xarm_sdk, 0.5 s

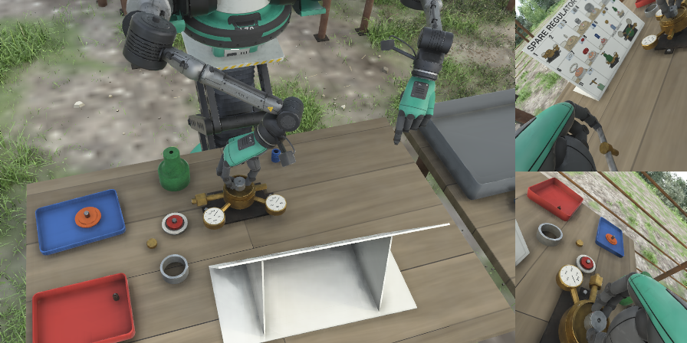R 526 -125 92, 0 -1 -100, -18 -98 1, 20, tips 16 28 124, 24 63 125, 6 63 124, -10 43 56, -22 42 51. L 506 289 141, -1 0 -100, -82 57 1, 43, tips 15 -8 125, 15 -85 125, 6 -45 63, -10 -43 56, -22 -42 51. Base. Camera 1217 -322 982, -61 21 -76, 28 96 4
right.set_servo_cartesian([526.4, -125.1, 92.4, 179.6, 0.0, -10.5])
right.set_gripper_position(175)
right.move_thumb(16.2, 27.8, 124.1)
right.move_index(23.9, 62.5, 124.9)
right.move_middle(5.8, 62.8, 124.0)
right.move_ring(-10.2, 42.7, 56.2)
right.move_little(-21.9, 41.9, 51.1)
left.set_servo_cartesian([505.6, 289.5, 141.0, 179.6, -0.4, -125.1])
left.set_gripper_position(377)
left.move_thumb(15.3, -7.6, 124.7)
left.move_index(14.9, -85.5, 125.3)
left.move_middle(6.1, -44.8, 62.9)
left.move_ring(-10.4, -43.4, 55.7)
left.move_little(-21.9, -41.6, 51.1)
base.move(0.0, 0.0, 0.0)

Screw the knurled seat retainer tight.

right.set_servo_cartesian([524.8, -126.5, 92.5, 179.7, -0.1, -14.6])
right.set_gripper_position(44)
right.move_thumb(15.3, 34.2, 122.7)
right.move_index(23.1, 58.8, 124.5)
right.move_middle(5.8, 60.3, 123.4)
right.move_ring(-10.6, 42.2, 55.8)
right.move_little(-21.4, 41.3, 51.6)
left.set_servo_cartesian([504.3, 288.4, 142.0, 179.6, -0.3, -125.1])
left.set_gripper_position(244)
left.move_thumb(16.0, -20.6, 124.4)
left.move_index(16.4, -73.0, 125.4)
left.move_middle(6.1, -44.9, 62.8)
left.move_ring(-10.6, -43.7, 55.4)
left.move_little(-21.2, -40.9, 51.3)
